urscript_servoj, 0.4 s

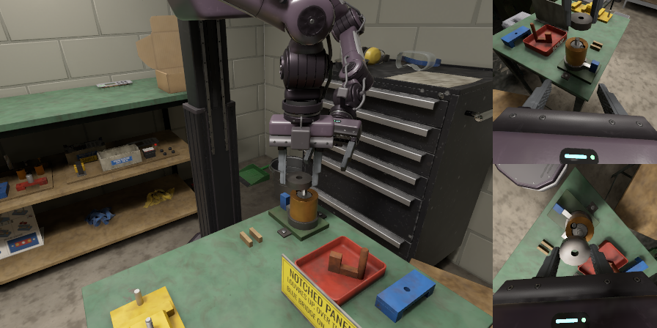R joints 77 26 -106 81 -67 -8 -170, 492 -123 911, 1 0 -100, 71 71 0, 50. L joints 15 43 -58 94 -21 0 -152, 429 24 876, 35 -76 -55, -91 -41 0, 78. Torso joints 874. Base. Camera 860 -488 1197, -75 49 -44, 57 82 -4
servoj([1.3519, 0.4591, -1.8503, 1.4157, -1.1662, -0.1474, -2.9702]) # right
rq_move(139) # right
servoj([0.2538, 0.7472, -1.0058, 1.6437, -0.3638, -0.0050, -2.6575]) # left
rq_move(74) # left
set_torso([0.874])
set_base([0.000, 0.000, 0.0000])

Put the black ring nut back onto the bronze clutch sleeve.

servoj([1.6884, 0.1932, -2.4383, 1.4919, -0.7314, 0.1658, -3.0072]) # right
rq_move(162) # right
servoj([0.2534, 0.7472, -1.0054, 1.6452, -0.3638, -0.0062, -2.6574]) # left
set_base([0.000, 0.000, 0.0003])
